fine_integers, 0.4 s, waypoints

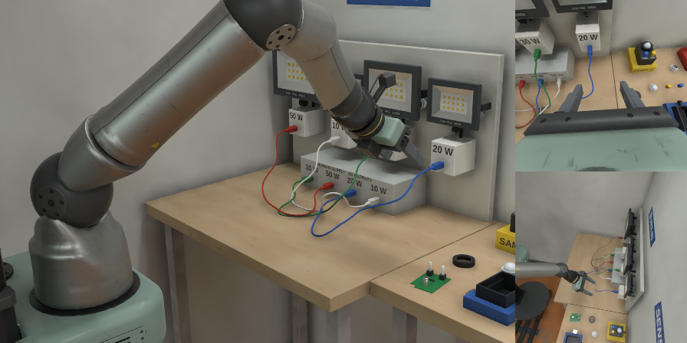R 683 -72 196, 75 -2 -66, 1 -100 4, 70. Base. Camera -291 -888 573, 57 76 -30, 79 -61 -4
68320,-7211,19562,28365,334,12731,6988,0,0,0

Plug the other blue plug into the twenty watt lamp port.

66304,-8178,20562,28380,225,12658,6988,-1,9,-1
